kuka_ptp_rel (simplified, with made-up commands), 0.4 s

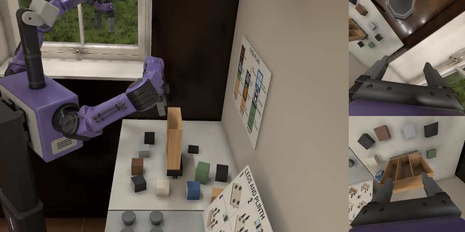R joints 146 47 45 110 -40 -97 125, 492 -259 309, 16 -15 -97, 75 67 2, 76. L joints 153 3 18 44 45 -143 67, 526 202 565, 0 0 -100, 0 100 0, 94. Torso joints 829. Base. Camera -461 -1190 1069, 64 57 -51, 69 -72 5

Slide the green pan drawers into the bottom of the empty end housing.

R: PTP_REL {A1 -3.24, A2 2.51, A3 -0.83, A4 -17.78, A5 10.23, A6 -8.92, A7 -9.79}
